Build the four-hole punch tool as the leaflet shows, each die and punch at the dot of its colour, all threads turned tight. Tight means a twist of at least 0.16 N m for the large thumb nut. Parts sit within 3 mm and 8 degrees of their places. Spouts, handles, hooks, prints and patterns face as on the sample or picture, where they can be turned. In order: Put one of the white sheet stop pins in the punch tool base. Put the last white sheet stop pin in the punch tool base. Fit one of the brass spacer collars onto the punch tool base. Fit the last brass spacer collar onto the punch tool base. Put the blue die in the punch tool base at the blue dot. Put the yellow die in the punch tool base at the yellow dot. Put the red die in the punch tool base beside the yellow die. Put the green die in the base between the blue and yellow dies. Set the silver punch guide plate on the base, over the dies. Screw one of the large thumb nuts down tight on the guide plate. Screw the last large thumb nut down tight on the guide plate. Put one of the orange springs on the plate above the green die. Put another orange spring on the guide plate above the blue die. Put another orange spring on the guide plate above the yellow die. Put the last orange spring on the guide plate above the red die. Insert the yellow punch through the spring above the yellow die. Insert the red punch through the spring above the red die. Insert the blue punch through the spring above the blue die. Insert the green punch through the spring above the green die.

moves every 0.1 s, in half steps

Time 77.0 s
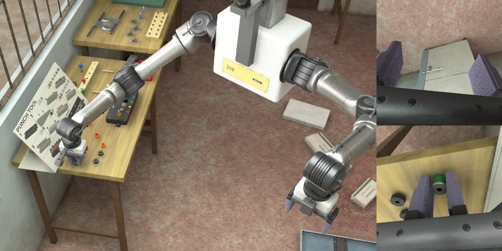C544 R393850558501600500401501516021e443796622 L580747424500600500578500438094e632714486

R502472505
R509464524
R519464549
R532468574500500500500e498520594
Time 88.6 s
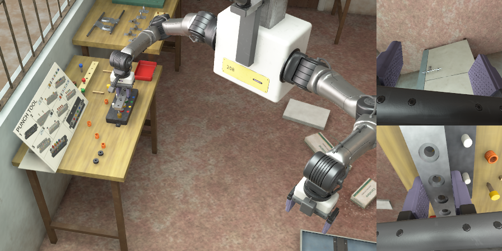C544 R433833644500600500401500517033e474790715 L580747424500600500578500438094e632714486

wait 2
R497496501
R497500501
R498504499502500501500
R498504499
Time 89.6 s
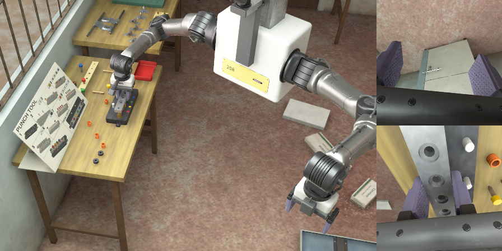C544 R433836644500600501401500517033e474790715 L580747424500600500578500438094e632714486

R497504501
R499506502
R500506500
R498504499
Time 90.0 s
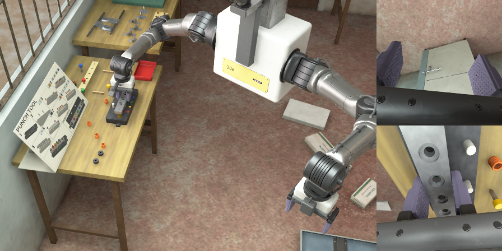C544 R433838644500600501401499517033e475791715 L580747424500600500578500438094e632714486

R498504499
hold
hold
R499498502505500498500
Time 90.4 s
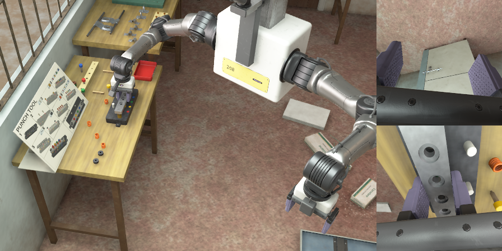C544 R433839644500600499401500517033e475791715 L580747424500600500578500438094e632714486

hold
hold
R499494502
R499490502
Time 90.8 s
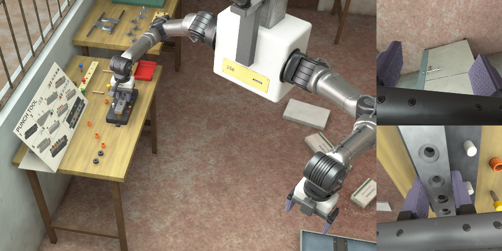C544 R433839644500600500401500517033e475791715 L580747424500600500578500438094e632714486

hold
hold
R498492499
R497492497
hold
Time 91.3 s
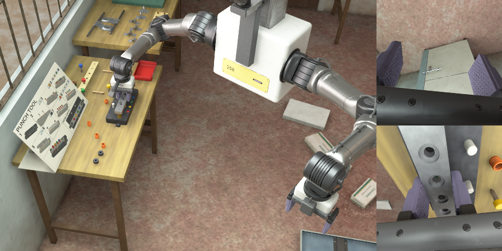C544 R433839644500600501401500517033e474791714 L580747424500600500578500438094e632714486

R496494498
hold
R495492502
hold
R495494502
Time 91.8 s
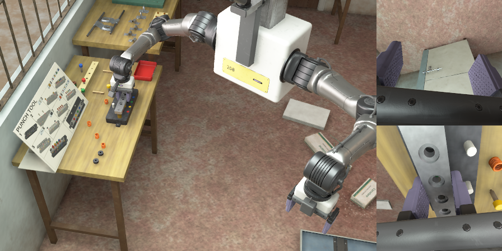C544 R433839644501600501401501517033e474791714 L581747424500600500578500438094e632714486

R499492502
R502492501
hold
R500496500
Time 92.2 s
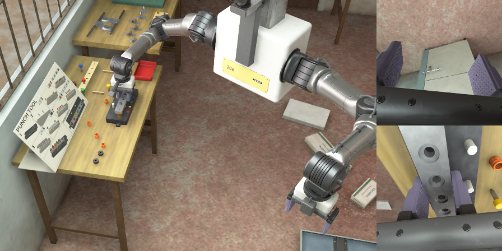C544 R433838644500600501401500516033e474791715 L580747424500600500578500438094e632714486

R498498499
R496500500
hold
hold
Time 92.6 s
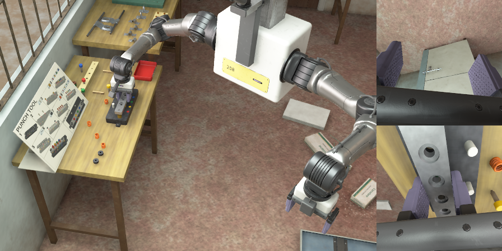C544 R433839644500600501401500517033e474791714 L580747424500600500578500438094e632714486

hold
hold
R498504499
R498518499500500500510
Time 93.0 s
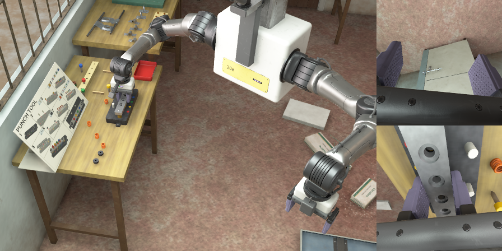C544 R433841644500600501401500517033e474791714 L580747424500600500578500438094e632714486

R497514501500500500508
R497502501
hold
R502498501
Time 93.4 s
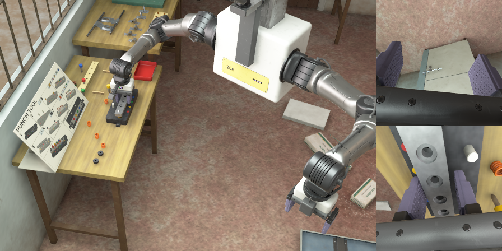C544 R433842644500600501401500517041e474791714 L580747424500600500578500438094e632714486

R502484501
R500468500
R498464495
R497466483500500500497
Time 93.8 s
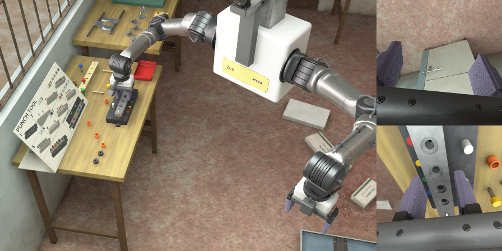C544 R432836644500600501401500517038e473790714 L580747424500600500578500438094e632714486

R490474460
R484482435
R478488415e431500439
R476492405e433512425
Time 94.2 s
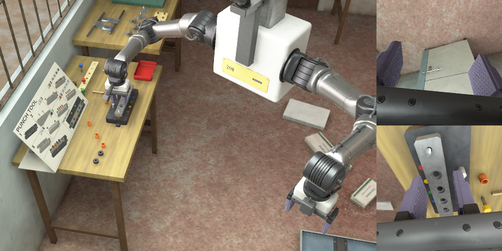C544 R429832629500600501401500517038e461789706 L580747424500600500578500438094e632714486

R475498401e442524416
R475500401497500501500e456538409
R475502401e461532409
R476506399e460522405
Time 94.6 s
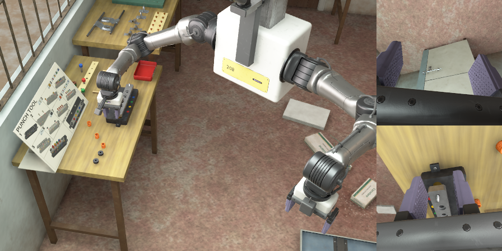C544 R423833607500600501401500517038e451795686 L580747424500600500578500438094e632714486

R475508401
R475512401
R477516401
R478520404e484510407
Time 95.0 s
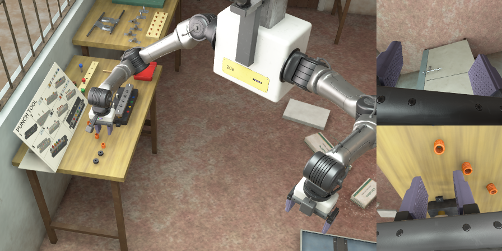C544 R418836586500600501401500517038e446801664 L580747424500600500578500438094e632714486

R478526415e488502417
R478532428
R489534453
R498532477
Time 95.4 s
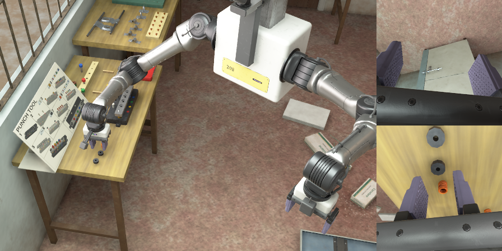C544 R415842572500600501401500517038e444802648 L580746424500600500578500438094e632714486

R498520495
hold
hold
hold
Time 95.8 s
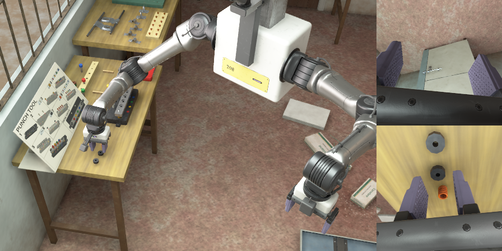C544 R414844572500600501401500517038e445803647 L580747424500600500578500438094e632714486

hold
hold
R502500501
hold
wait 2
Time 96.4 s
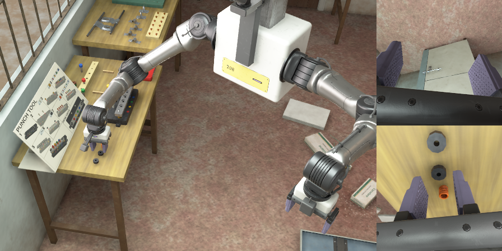C544 R415844572500600500401500517038e445803648 L580747424500600500578500438094e632714486

R500516500
R500532500
R503540499
R502536501498500499500
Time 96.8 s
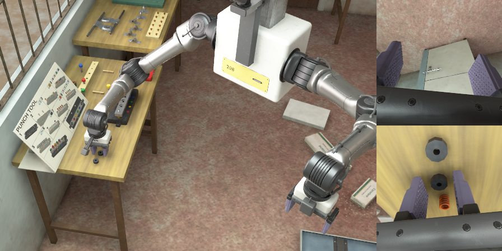C544 R415851572500600500401500517038e446804647 L580747424500600500578500438094e632714486

R500520500
R499506502
hold
R500500500500500500462
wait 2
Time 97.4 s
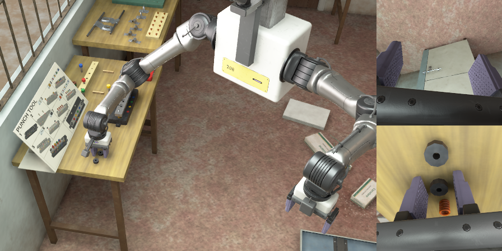C544 R415852572500600500401500517038e447805647 L580747424500600500578500438094e632714486

hold
hold
hold
hold
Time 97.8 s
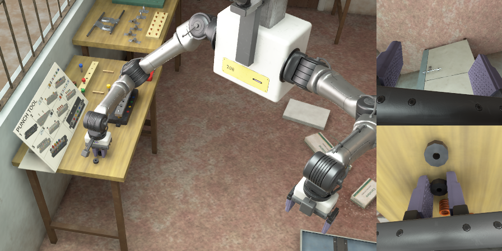C544 R415852572500600500401500517022e447805647 L580747424500600500578500438094e632714486

hold
R500498500
R500484500
R500466504
R503452521
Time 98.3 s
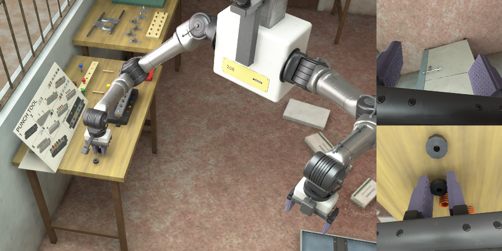C544 R415847573500600500401500517022e446804648 L580747424500600500578500438094e632714486

R509446542
R515450568e494484570
R520458586
R523466594
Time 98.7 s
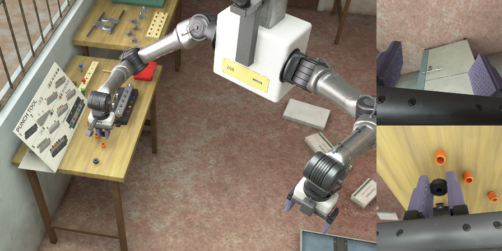C544 R419837588500600499401500517022e444800663 L580747424500600500578500438094e632714486

R522472596
R520478600
R522484600e511438604
R523486599e513426601
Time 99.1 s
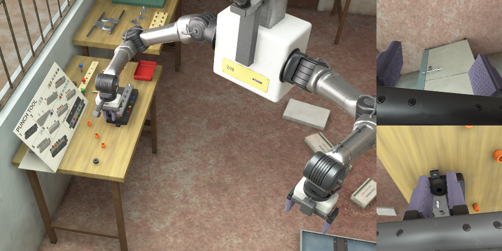C544 R423833610500600500401500517022e446789686 L580747424500600500578500438094e632714486

R523488594e506396593
R516490571e494386566
R508494545e489402534
R506496529e483402514
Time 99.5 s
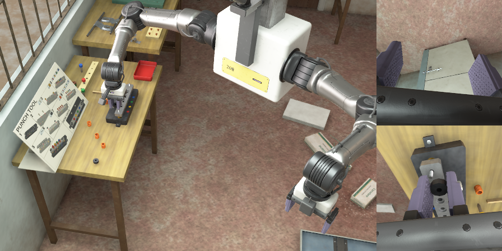C544 R427831623500600500401500517022e445767700 L580747424500600500578500438094e632714486

R508498526e470374493
R506498529e462342463
R504496528e471360453
R507494536e488388464
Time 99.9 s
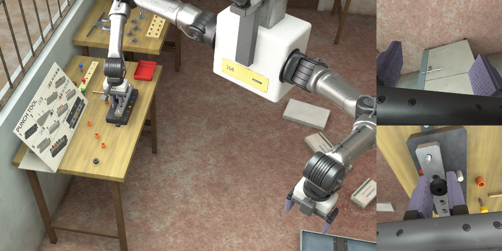C544 R428830630500600500401500517022e439738695 L580747424500600500578500438094e632714486

R515496562e504392473
R519494588
R522494600
R522496600
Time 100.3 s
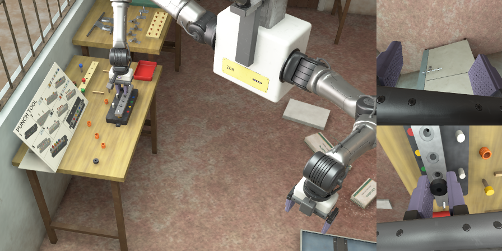C544 R432829648500600499401500517022e442716691 L580747424500600500578500438094e632714486

R524502597
R521504589
R516504569
R510506544
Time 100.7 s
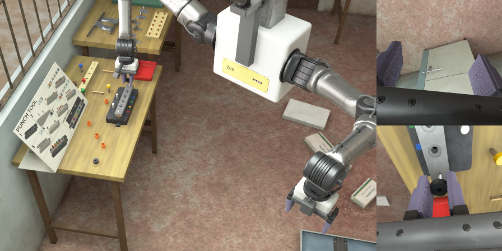C544 R436830665500600500401500517022e446707691 L580747424500600500578500438094e632714486

R506510520
R502510505
R500508500
R500506500
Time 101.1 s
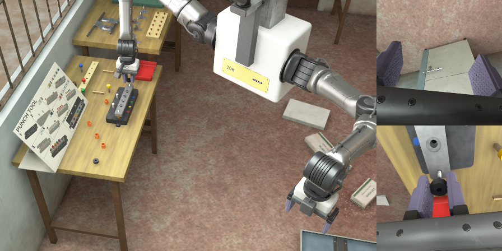C544 R437832667500600500401500517022e446708692 L580747424500600500578500438094e632714486

R500504500
hold
R498502499
hold
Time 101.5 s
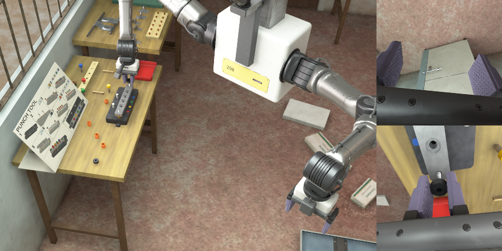C544 R437832667500600500401500517022e446709692 L580747424500600500578500438094e632714486

R500500500
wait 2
R500504500
R500506500
R502508501
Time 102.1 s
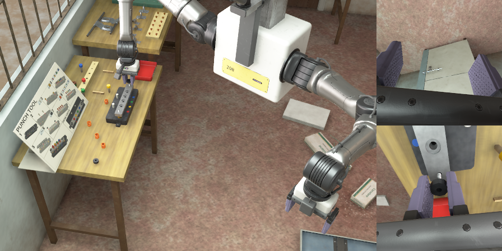C544 R437833667500600500401500517022e445710693 L580747424500600500578500438094e632714486

R500508500
R500506500
R500508500
R500514500
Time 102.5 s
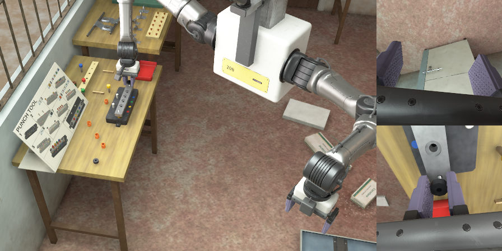C544 R437835667500600500401500517022e445712694 L580747424500600500578500438094e632714486

R500518500
R500512500
hold
hold
R500504500502520501500e499504502
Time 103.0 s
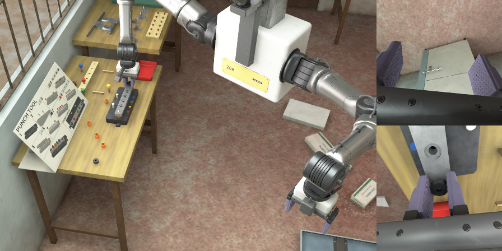C544 R437837667500600500401500517022e445714695 L580747424500600500578500438094e632714486

R500502500500546500500
R500502500500574500500
R500502500500596500500
R500502500500606500500
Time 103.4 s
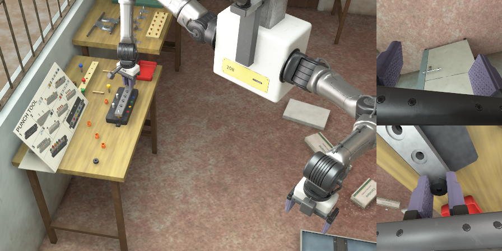C544 R437837667500600500416500554022e447716698 L580747424500600500578500438094e632714486

R500502500500606500500
R500502500500606500500
R500502500500608500500
R499502502500606500500e506508511
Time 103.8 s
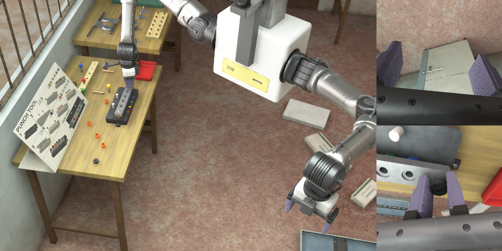C544 R437837667500600500479500598022e449718703 L580747424500600500578500438094e632714486

R499502502500606500500
R499502502500606500500
R499502502500606500500
R499502502500608500500
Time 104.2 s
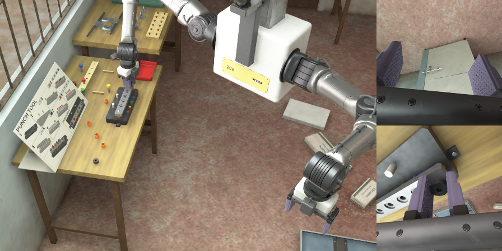C544 R437837667500600500562500578022e451720706 L580747424500600500578500438094e632714486

R499502502500604500500
R499502502500586500500
R499502502500562500510
R499502502500534500509
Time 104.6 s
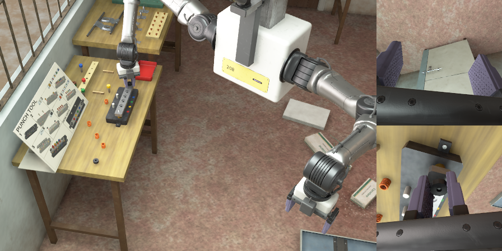C544 R437837667500600500595500531022e452722708 L580747424500600500578500438094e632714486

hold
hold
R501500498498496499500
R503500499498478499500
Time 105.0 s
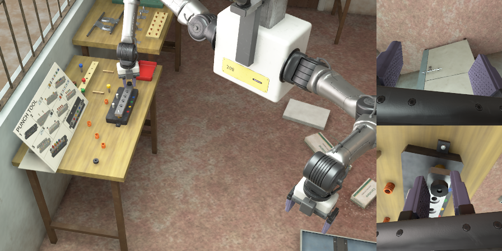C544 R437837667500600500597500523031e452722708 L580747424500600500578500438094e632714486

R502500501500454500500
R499498502500426500500
R498498499500404500500
R500500500500394500500
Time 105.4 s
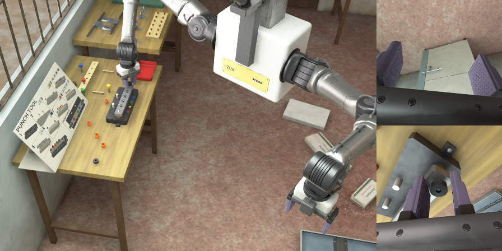C544 R437837667500600500574500567031e451721707 L580747424500600500578500438094e632714486

R500500500500392500500
R500500500499392502500
R500500500499392502500e489488482
R500500500500392500500
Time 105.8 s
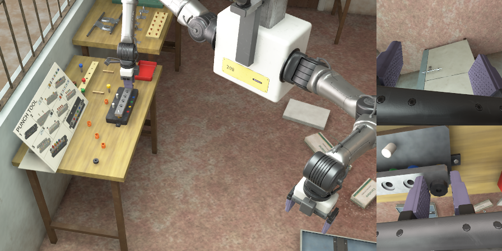C544 R437837667500600500502500600031e449719704 L580747424500600500578500438094e632714486

R500500500500392500500
R500500500500392500500 L500500500
R500500500500392500500
R500500500500392500500e486488474
